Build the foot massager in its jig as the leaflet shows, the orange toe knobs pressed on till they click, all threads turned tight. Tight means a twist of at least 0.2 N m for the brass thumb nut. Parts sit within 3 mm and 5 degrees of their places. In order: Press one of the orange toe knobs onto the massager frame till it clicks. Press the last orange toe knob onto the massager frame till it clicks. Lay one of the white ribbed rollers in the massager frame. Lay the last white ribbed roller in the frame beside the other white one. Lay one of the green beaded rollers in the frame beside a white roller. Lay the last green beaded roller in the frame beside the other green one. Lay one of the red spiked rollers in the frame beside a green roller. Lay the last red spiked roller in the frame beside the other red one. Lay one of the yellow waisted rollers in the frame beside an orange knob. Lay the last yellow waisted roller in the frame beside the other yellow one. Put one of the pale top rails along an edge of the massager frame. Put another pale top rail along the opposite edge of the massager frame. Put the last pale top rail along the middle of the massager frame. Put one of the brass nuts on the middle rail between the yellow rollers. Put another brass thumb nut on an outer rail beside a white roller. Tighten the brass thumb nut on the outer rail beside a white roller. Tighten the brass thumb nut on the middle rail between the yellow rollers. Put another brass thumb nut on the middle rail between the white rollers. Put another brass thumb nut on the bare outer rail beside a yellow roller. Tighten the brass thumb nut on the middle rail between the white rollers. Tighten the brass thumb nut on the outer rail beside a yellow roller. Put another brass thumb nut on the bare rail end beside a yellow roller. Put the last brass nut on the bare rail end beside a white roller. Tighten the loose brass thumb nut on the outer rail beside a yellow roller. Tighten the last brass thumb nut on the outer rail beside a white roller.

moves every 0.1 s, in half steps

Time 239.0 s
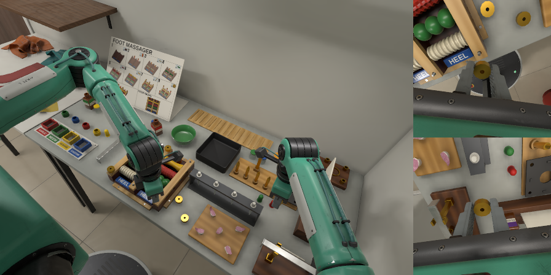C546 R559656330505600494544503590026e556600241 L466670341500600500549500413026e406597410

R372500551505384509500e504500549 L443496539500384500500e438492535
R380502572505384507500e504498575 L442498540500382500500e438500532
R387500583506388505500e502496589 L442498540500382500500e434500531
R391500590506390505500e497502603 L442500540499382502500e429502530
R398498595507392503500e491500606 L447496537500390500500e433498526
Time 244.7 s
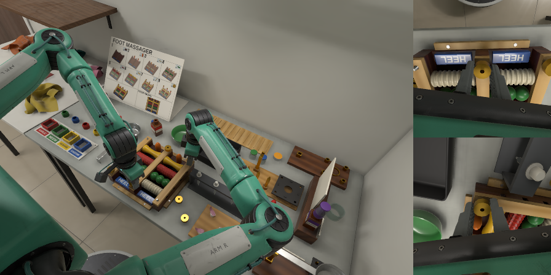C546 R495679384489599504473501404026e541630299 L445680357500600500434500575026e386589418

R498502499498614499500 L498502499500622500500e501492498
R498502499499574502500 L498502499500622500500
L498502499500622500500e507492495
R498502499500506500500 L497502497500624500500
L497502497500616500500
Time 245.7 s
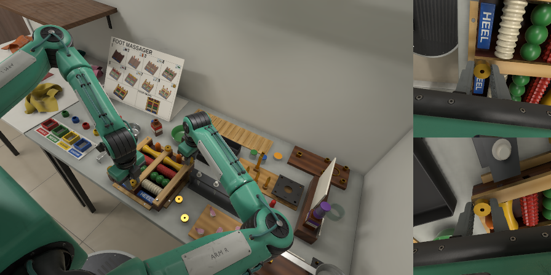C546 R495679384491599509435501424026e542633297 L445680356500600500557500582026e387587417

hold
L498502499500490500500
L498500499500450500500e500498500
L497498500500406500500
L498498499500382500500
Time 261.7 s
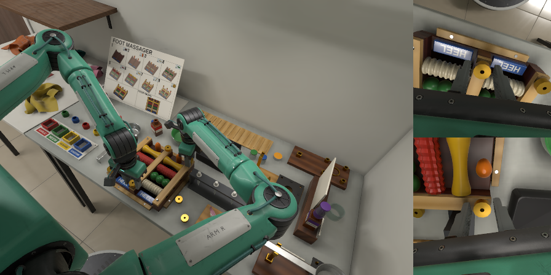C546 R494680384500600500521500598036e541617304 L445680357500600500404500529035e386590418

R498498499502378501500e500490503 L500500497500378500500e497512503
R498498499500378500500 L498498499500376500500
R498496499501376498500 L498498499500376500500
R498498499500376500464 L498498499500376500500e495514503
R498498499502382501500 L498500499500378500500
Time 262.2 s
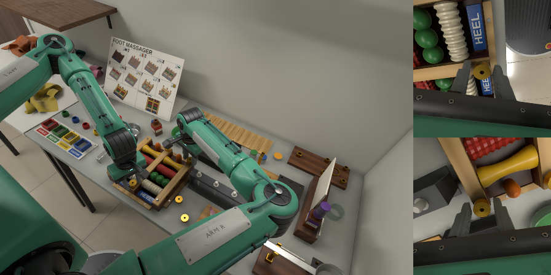C546 R494680384500600500421500562028e541615305 L445680356500600500432500427035e385594419

R498498499502400501500e500492503 L498498499500376500500e499510502
R498500499500484500500 L498498499500378500500
R498500499500562500500 L498498499500386500500
R498500499500564500500 L498500499500426500500
R498500499500528500500 L498500499500472500500
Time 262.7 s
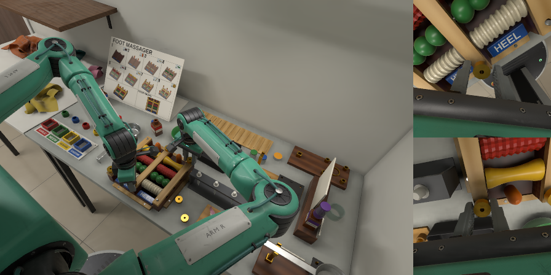C546 R495680384500600500414500552026e541615305 L445680356500600500520500402035e384597419

hold
hold
R498500499500550500500e500500500 L498498499500452500500e501498498
R498500499500600500500 L498498499500402500500
R498500499500620500500 L498498499500380500500
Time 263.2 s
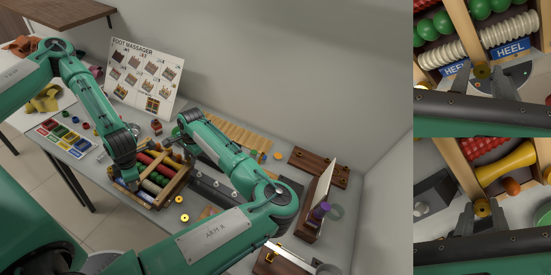C546 R494680384500600500442500581026e541615305 L445680356500600500556500417035e384597419

R498500499498620499500 L498498499500380500465
R498500499498624499500e497508503 L498498499500382500500e499514502
R498500499500622500500 L498500499500404500500
R498500499500624500500 L498500499500482500500
R500500497499624502500e498514499 L498500499500568500500
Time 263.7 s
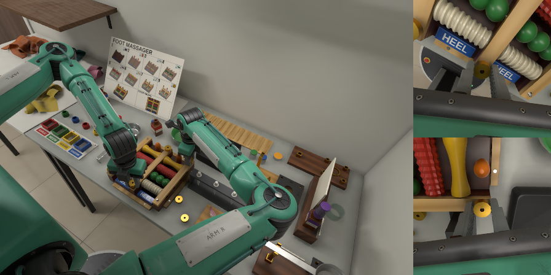C546 R494680384500600500547499588026e541619304 L445680356500600500598500481025e383601420

R500500497499624502500 L498500499500614500500
R500500497497622500500 L498500499500622500500e504484498
R500500497497624500500 L498500499500624500500
R498500499499624502500e496512502 L498500499500622500500e503484497
R497500497499622502500 L500500497500622500500
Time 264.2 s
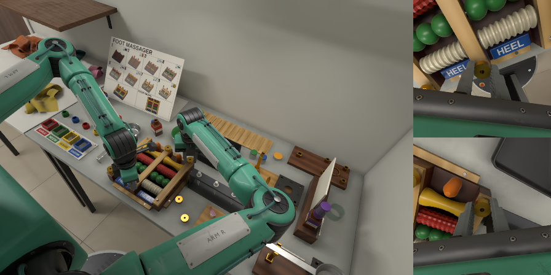C546 R495680384500600500600500507026e541621304 L445680356500600500540500409024e384597419

R497500497499622502500 L500500497500624500500
R497500497499622502500 L500500497500622500500e504488498
R497498497499622502500 L500500497500622500500
R497498497500624500500e496512502 L500500497500624500500
R497498497500624500500 L500500497500624500500
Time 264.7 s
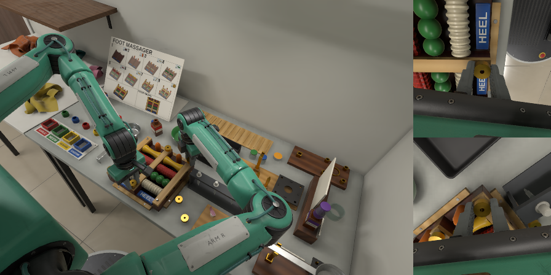C546 R495680384500600500550500414026e540625303 L445680357500600500435500424024e385593419

R497498497499622502500 L500500497500622500500e505488497
R498498499499616502500 L500500497500624500500
R501500498500574500500 L500500497500622500500
L498500496500622500500e501492498
L498500496500624500500
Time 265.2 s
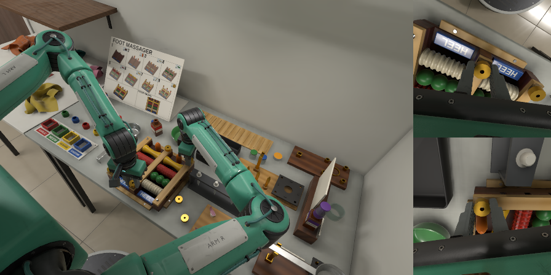C546 R494680384500600500466500406025e539629303 L445680357500600500403500524024e386590418

L498500496500626500500
L497500497500624500500e501490498
L497500497500622500500
L497500497502624501500
L498500499500620500500e507494495
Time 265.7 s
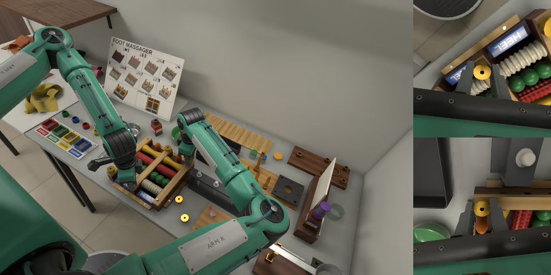C546 R494680384500600500465500406025e539629303 L445680356500600500490500599027e387588417

L501500498500576500500
L500500497500532500500
hold
hold
R500500497498546499500 L498500499500544500500
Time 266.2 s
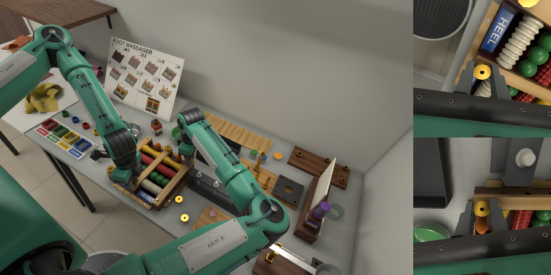C546 R494680384500600500465500406025e539629303 L445680356500600500524500597026e388587417

R500500497498584499500e496510502 L498500499500582500500
R500500497500568500500 L500500497500564500500
hold
R498498499500506500500
L498498499
hold
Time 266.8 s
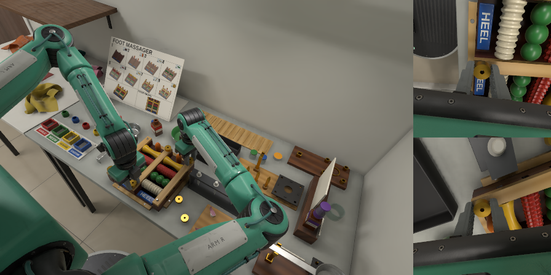C546 R495680384500600500431500427026e539630303 L445681356500600500559500581026e388586417

hold
R498498499500500500510 L498498499500502500511
hold
R498496499 L498496499
R498492499 L498492499
R498480499 L498480499
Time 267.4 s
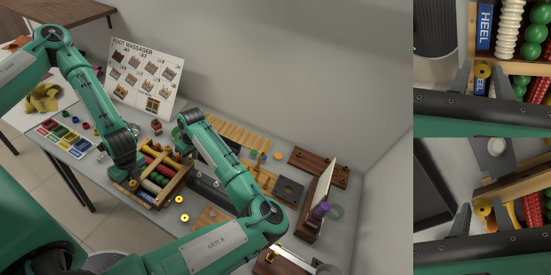C546 R495680384500600500431500427036e539630303 L445680356500600500560500580037e387586417

R498464499 L498464499
R500438497 L498444499500498500500
R504422495500492500500 L503432497500490500500e483456496
R530428485500466500500 L514442496500464500500e499462489
R557446474500436500500 L528462491500434500500e516476487
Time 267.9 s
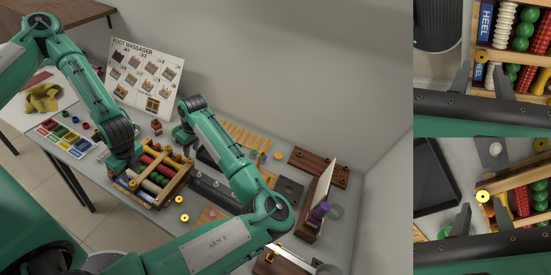C546 R497665383500600500439500421036e541623302 L446667356500600500550500586037e385577416

R579468466500414500500 L539480490500414500500e530486485
R589484464500400500500 L543486491500402500500e535486482
R591496460500396500500 L543492491500400500500e539492480
R594502457500392500500 L543494491500394500500e538488479
R586502454501390498500 L544496490501392498500e539488477
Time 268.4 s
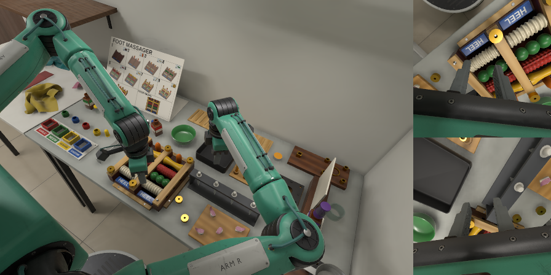C546 R520661373500600500522500402036e550618286 L458663354500600500467500594037e394573411

R576504451501386498500 L546496491501388498500e540488476
R561504447500386500500 L547498489500388500500e541490474
R547504442500388500503 L546498491500388500503e540488473
R529506436500388500500 L543500491500390500500e538488472
R514504432501388498500 L543500491501390498500e540490470
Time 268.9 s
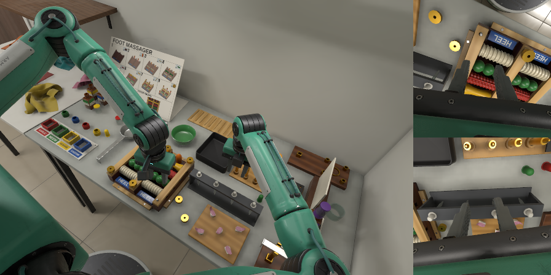C546 R535663359500600500595500468039e555616268 L471663352499600500402499521040e404569403

R499504428501388498500 L543502491501392498500e538490469
R488504423500386500500 L543504491501394498500e539490467
R473504419500388500500 L540508491500400500500e536490468
R463504416500388500500 L539510493500404500500e536494468
R454504411500388500500 L532520495501418498500e535504472
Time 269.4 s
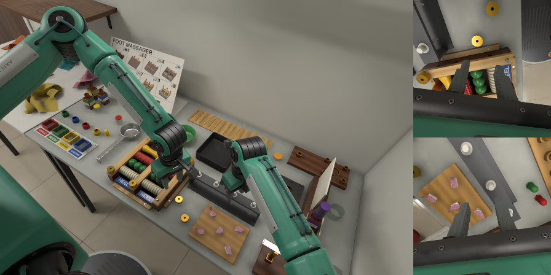C546 R532665338500600501576500565039e556614249 L482665350499600500425500433040e414566394

R448504409498388499500 L525534494501436498500e532514480
R444504411500392500500 L511558496498464499500e531530487
R449504417500400500500 L501574498498488499500
R461502437500422500500 L497566500
R473502460500450500500 L497546500
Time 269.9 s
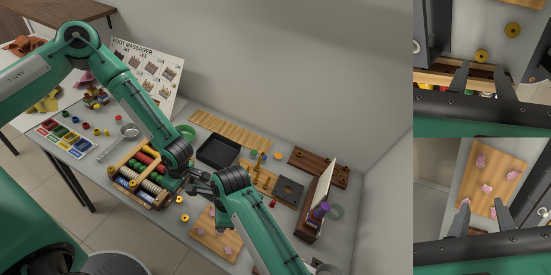C546 R519666316500600501496499600039e554612231 L486680349500600500449500414040e422573391

R485500480499476502500 L497522500
hold
hold
R497498500500500500500
hold
L498500499
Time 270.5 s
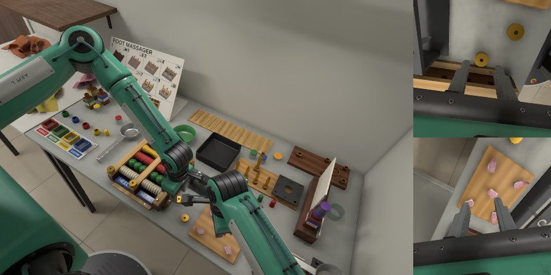C546 R518666314499600500485500599039e554612229 L486683349500600500448500414040e422575392

L497506500
L497516500
L497530500
L498540499
L498536499e507542508
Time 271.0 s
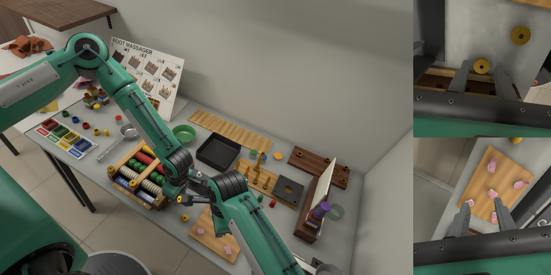C546 R518666314499600500485500599039e554612229 L486690349500600500448500414040e424579392

L497524500e501540511
L497512500e498524509
L497504500501498498461e500510503
hold
L498500499500500500500
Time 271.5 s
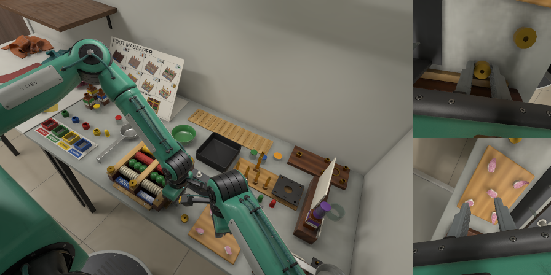C546 R518666314499600500485500599039e554612229 L486693349500600500449500414026e424584393

hold
hold
hold
L497484500
L497464500
L497432500e486462501
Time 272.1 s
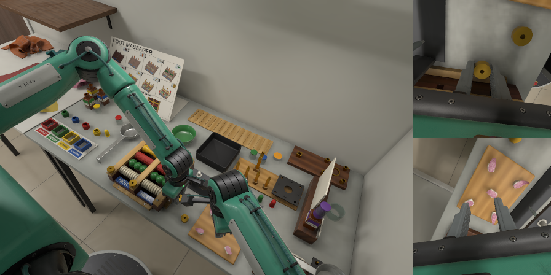C546 R518666314499600500485500599039e554612229 L486688350500600500449500414026e423583394

R494498501500498497500 L496404499e477444502
R488500506501482498500 L498388499e472440503
R476502514500462500500 L495394503500494500500e469446503
R459508526500430500500 L484418523500466500500e462450508
R444512537500402500500 L472444544500436500500e456454513
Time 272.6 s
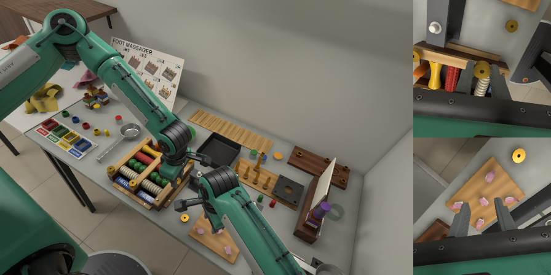C546 R512668318500600500450500586039e555614235 L484664352500600500463501407026e415567395

R434514544500386500500e509512584 L462470559500416500500e453460516
R432514546500384500500 L456488567500404500500e453466516
R436516541500388500500 L453500570500398500500e455470515
R440522536502392501500 L452504572500392500500e454470512
R452534531502416501500 L452506575500390500500e457472509
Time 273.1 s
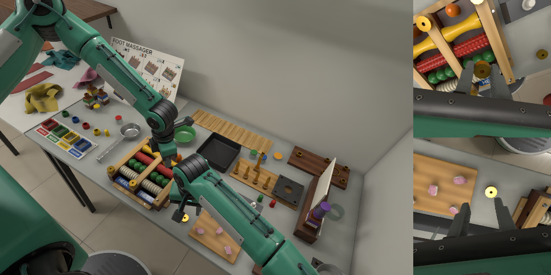C546 R496673329500600500400500504039e556617257 L473662370500600500550500414026e402557399

R468544520502442501500 L452508575500388500500e454488519
R481546511503470500500 L451510576500386500500e446516538
R492538504501490498500 L452512575500388500500e435538555
R497522500 L452510575500388500500e428548557
L452510575501388498500e426552553
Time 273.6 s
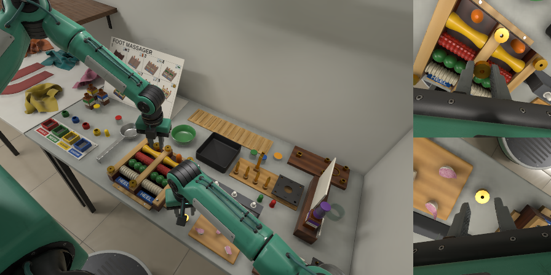C546 R493683331500600500401500484039e554623263 L461665391500600500600500499026e386560409

L450512575503386500500e428550545
L451510573500390500500e433544536
L454510573500390500500
L457510569500398500500
L467506553502420501500
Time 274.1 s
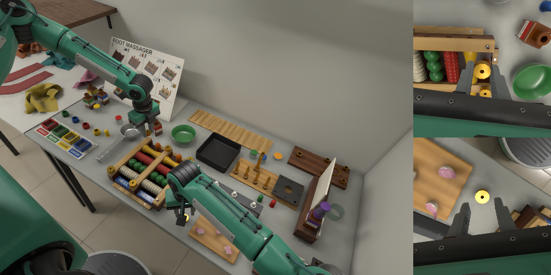C546 R493683331500600500401500485039e555623263 L449669410500600500557500582026e369569417

L478502534502448501500
L489500514501476498500
L495500503501492498500
hold
hold
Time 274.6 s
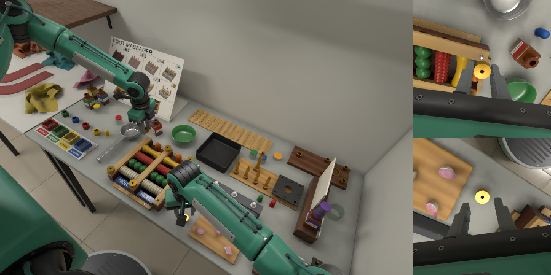C546 R493683331500600500401500485039e555623263 L447669413500600500542499591026e366568417

R498508499
R497518497
R497534497
R498542499
R498538499
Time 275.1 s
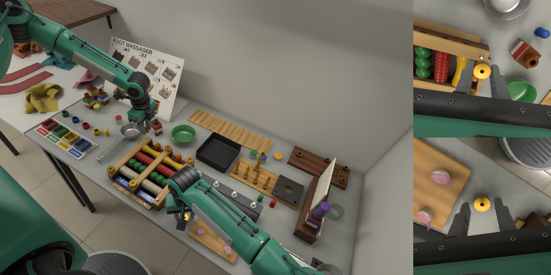C546 R493690331500600500401500485039e554626262 L447669413500600500543499590026e366568417

R498526499
R498512499
R498506499500500500461
hold
hold
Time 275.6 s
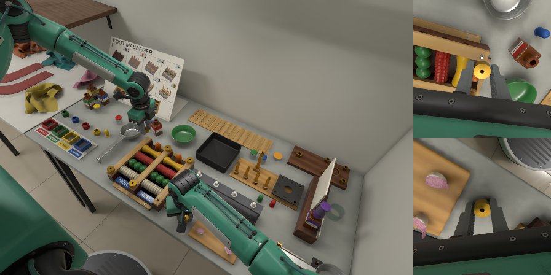C546 R493693331500600500401500485025e553628262 L447669413500600500543499590026e366568417

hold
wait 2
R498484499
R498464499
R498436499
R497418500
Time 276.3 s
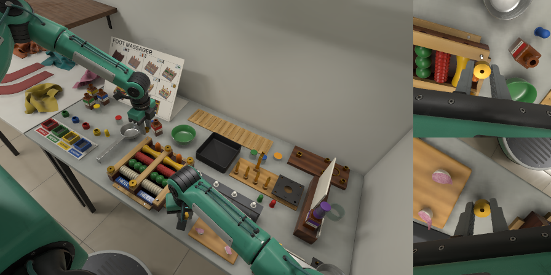C546 R493686331500600500401500485025e554625262 L447669413500600500543500590026e366568417

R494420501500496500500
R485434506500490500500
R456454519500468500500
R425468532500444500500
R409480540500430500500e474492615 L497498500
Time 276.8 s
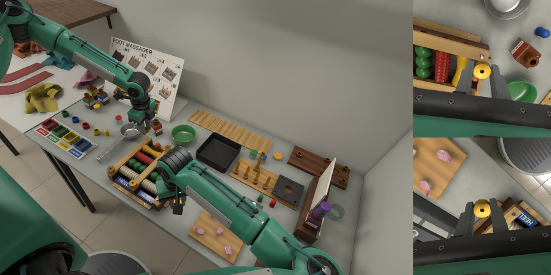C546 R487672334500600500405500469025e553619274 L447669413500600501543499590026e366568417

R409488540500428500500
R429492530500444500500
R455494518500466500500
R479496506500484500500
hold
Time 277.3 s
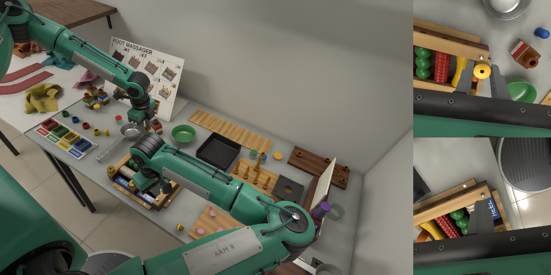C546 R469670342501600499431500428000e547618293 L447669413500600500543500590026e366568417

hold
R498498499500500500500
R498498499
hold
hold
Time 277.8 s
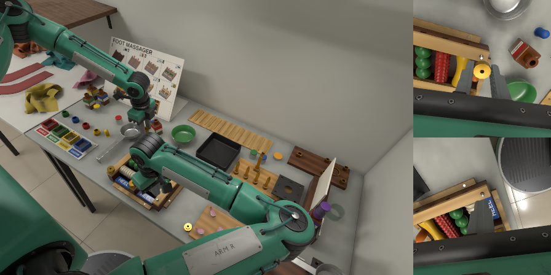C546 R469669342501600499431500427000e547618294 L447669413500600500543499590026e366568417

hold
R504500495498514496500
R510502490496532492510
R518504487497560485508
R526506480495584478503
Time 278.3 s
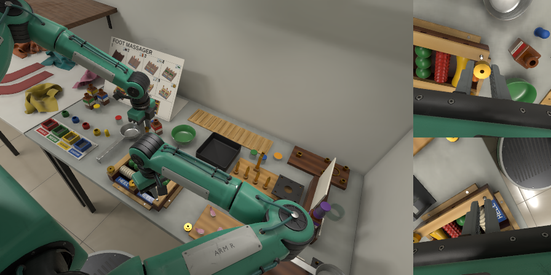C546 R471670341506600497416503445006e547618294 L447669413500600500543500590026e366568417

R529506477497598472500e495480516
R532506477502600468509e496458517
R532506477506602464500e495442522
R533506475509602463505e491432524
R532504477514600460500e490428525
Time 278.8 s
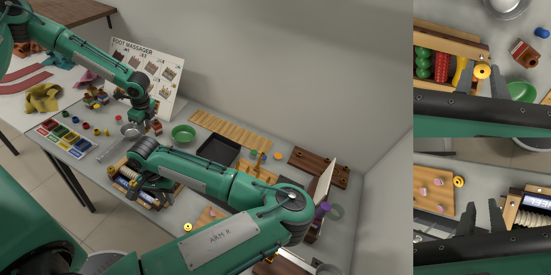C546 R480672335526595484410530532021e545607299 L447669413500600500543499590026e366568417

R533504478518598458505e486444524
R532504477522596456500e481444526
R532506477526592455504e483454525
R530506478528588453500e475450531
R529506480531584453505e477466528
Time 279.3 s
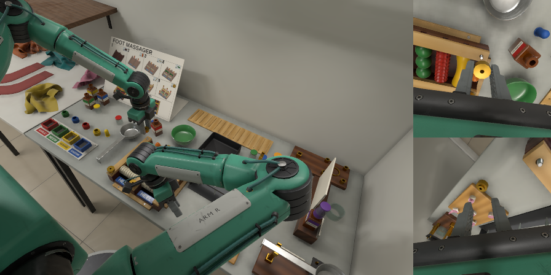C546 R489674329545585473482538591030e541592306 L447669413500600500543499590026e366568417

R529506480533578452500e484492520
R528510479535574451503e492508517
R524514480532562457500e488514518
R520520485527550463500
R510526490518530478500
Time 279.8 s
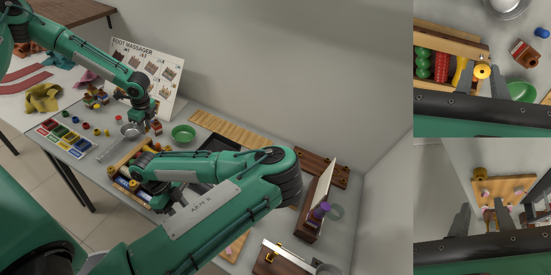C546 R495677325557575465544508589038e538593310 L447669413500600500543499590026e366568417

R503526497
R500516497501500498500
R498506499
hold
hold
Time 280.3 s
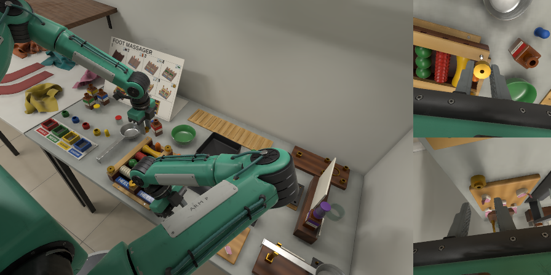C546 R496682324559573464552500586038e537596312 L447669413500600500543499590026e366568417

R500506497
R501518496
R501532496
R500540497
R500536497
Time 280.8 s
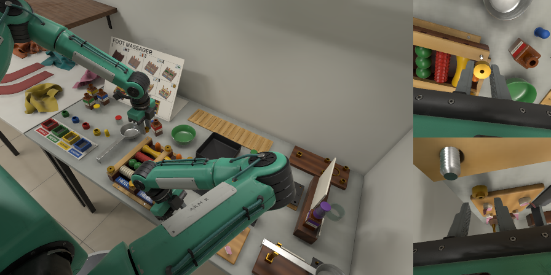C546 R496688324559572464552500586038e537600313 L447669413500600500543499590026e366568417

R500526497
R498514496
R498506499500500500462
hold
hold
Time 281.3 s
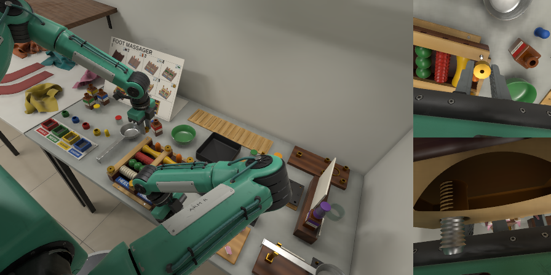C546 R496692324559572464552500585025e536603313 L447669413500600500543499590026e366568417

hold
hold
hold
R500500497500500500510
R500500497500500500507
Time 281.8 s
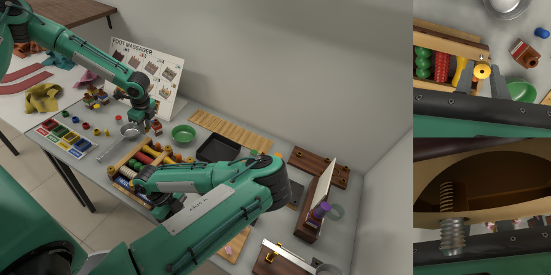C546 R496692324559573464552500586034e536603313 L447669413500600500543500590026e366568417

hold
R498498499
R500500497
R503502497
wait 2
R503502497500500500469
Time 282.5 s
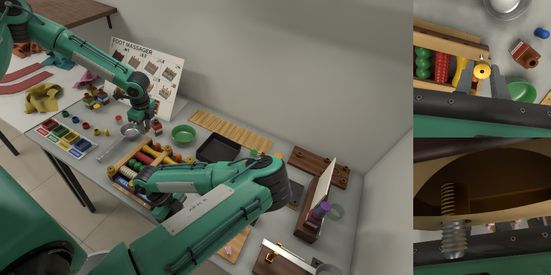C546 R496692324559573464552500586031e536603313 L447669413500600500543499590026e366568417

hold
hold
hold
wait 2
R501488496
R501474496503502500500
